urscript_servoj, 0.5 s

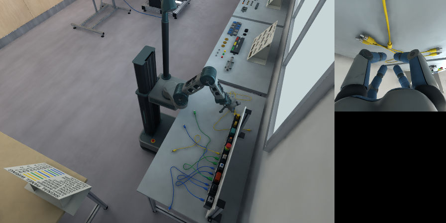R joints 38 -47 30 125 -32 -4 -91, 572 139 69, 32 59 -74, -37 80 48, 33, tips 0 -26 157, 26 0 158, 0 26 157, -26 0 158. Torso joints 579. Base. Camera 506 -1027 1385, -25 54 -81, 91 41 -1
servoj([0.6689, -0.8278, 0.5273, 2.1891, -0.5617, -0.0630, -1.5913])
rq_move(203)
set_thumb([0.000, -0.026, 0.157])
set_index([0.026, 0.000, 0.158])
set_middle([0.000, 0.026, 0.157])
set_ring([-0.026, 0.000, 0.158])
set_torso([0.579])
set_base([0.000, 0.000, 0.0000])

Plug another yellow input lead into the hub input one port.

servoj([0.7610, -0.8462, 0.7489, 2.1627, -0.7537, -0.2887, -1.8016])
